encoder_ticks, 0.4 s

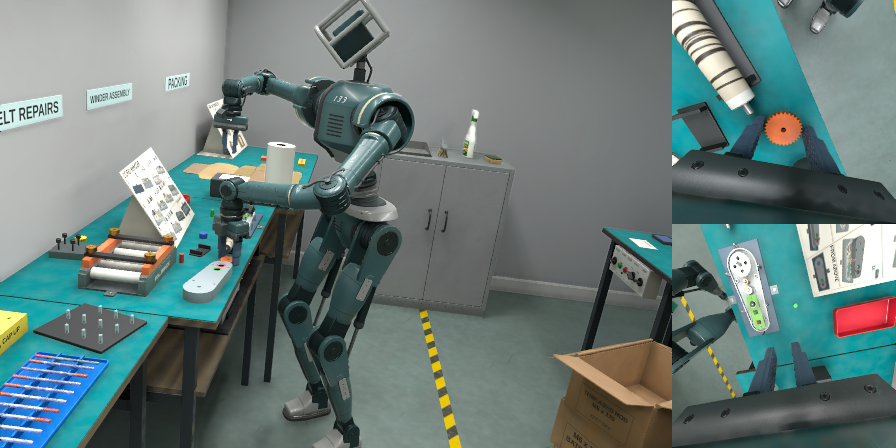R joints 112 76 -110 129 -85 88 -8, 339 -299 245, 0 0 -100, 87 -50 0, 22. L joints 53 28 -75 85 -122 84 -106, 465 126 13, 0 0 -100, -33 94 0, 54. Torso joints 458. Base. Camera 991 1621 644, -48 -82 -30, -88 47 12
3326,2909,794,3518,1081,3047,1961,22,2647,2365,1197,3014,658,2999,840,54,458,0,0,2048

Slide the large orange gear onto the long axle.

3326,2909,794,3518,1081,3047,1961,22,2647,2368,1200,3015,662,2997,837,38,458,0,0,2048
